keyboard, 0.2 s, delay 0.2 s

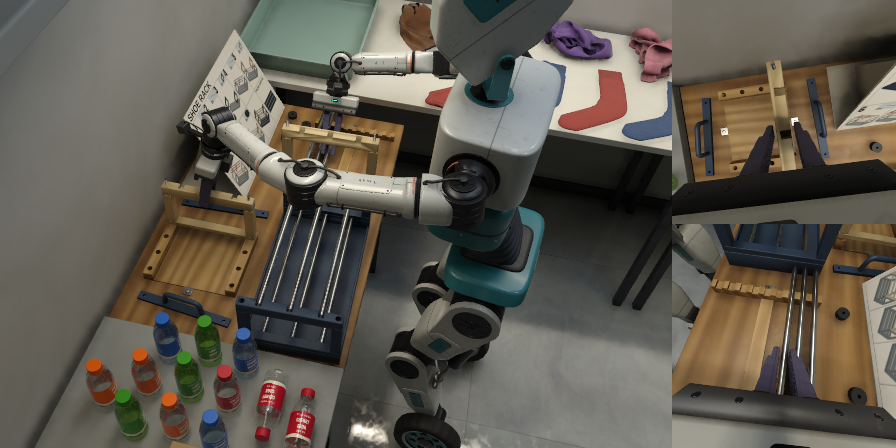R 39 1418 1546, -11 85 -51, -98 0 22, 18. L -269 1302 1235, -19 98 4, 22 0 98, 37. Base. Camera 2174, 3 75 66, 100 -4 0

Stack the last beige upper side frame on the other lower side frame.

R> f1 L> f1
